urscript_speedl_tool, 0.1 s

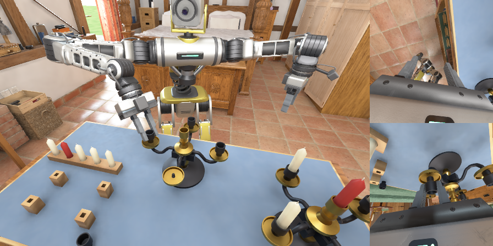R -103 342 409, 39 82 -42, 73 1 68, 26. L 395 323 570, 0 100 0, -67 0 -74, 67. Base. Camera 488, 1 59 81, 100 -1 0

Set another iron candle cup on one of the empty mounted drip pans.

speedl(in_tool([0.006, 0.003, 0.007, 0.01, -0.02, -0.02]), a=5) # right
rq_move(157) # right
speedl(in_tool([0.000, 0.000, 0.000, 0.00, 0.00, 0.00]), a=5) # left
rq_move(100) # left
set_base([0.000, 0.000, 0.00])
